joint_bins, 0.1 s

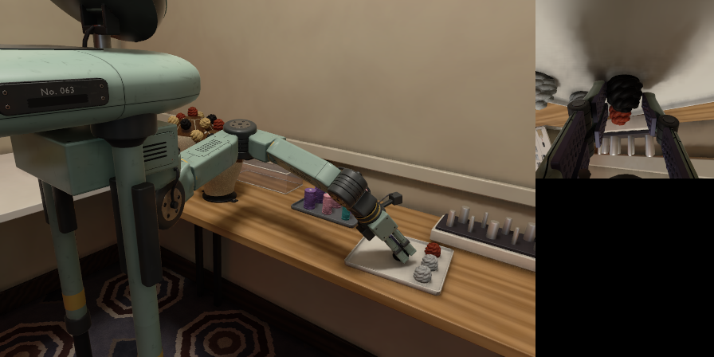R joints -15 100 94 118 127 68 -78, 679 -394 36, 57 -40 -72, 58 82 0, 38. Torso joints 581. Base. Camera -214 -633 518, 75 56 -34, 61 -79 3

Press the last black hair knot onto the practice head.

128 128 128 128 128 128 128 55 128 128 128 128
